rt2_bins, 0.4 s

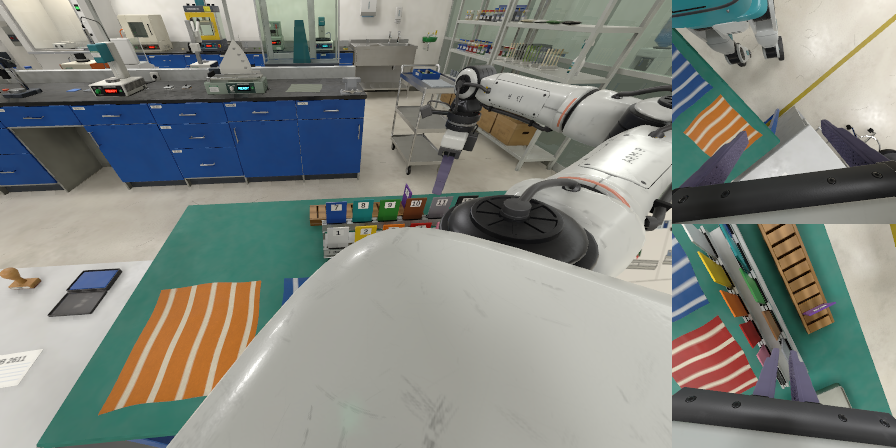R 118 -708 182, 0 1 -100, -4 -100 -1, 18. L 406 173 338, 0 0 -100, 0 100 0, 128. Base. Head -62 42. Camera 109 -74 551, 35 -66 -67, -88 -47 0

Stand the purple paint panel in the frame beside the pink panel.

0 148 112 128 128 129 71 219 128 128 128 128 128 128 0 128 128 128 128 128
